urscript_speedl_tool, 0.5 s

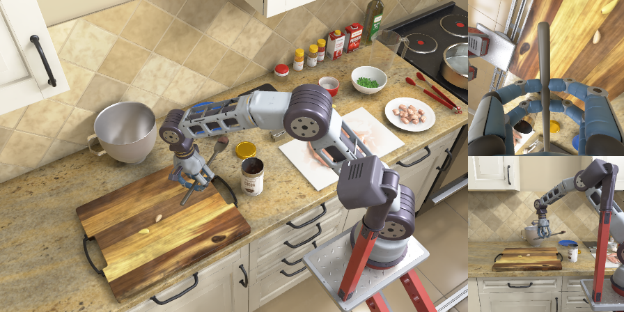R -135 1153 873, 16 98 -6, -87 17 45, 5, tips 18 -11 128, 18 10 129, -18 10 128, -18 -11 128. Base. Camera 1339, -1 76 65, 100 2 0

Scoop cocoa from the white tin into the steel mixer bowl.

speedl(in_tool([0.000, 0.029, -0.030, -0.02, -0.13, -0.70]), a=5)
rq_move(255)
set_thumb([0.000, 0.000, 0.000])
set_index([0.000, 0.000, 0.000])
set_middle([0.000, 0.000, 0.000])
set_ring([0.000, 0.000, 0.000])
set_base([0.000, 0.000, 0.000])
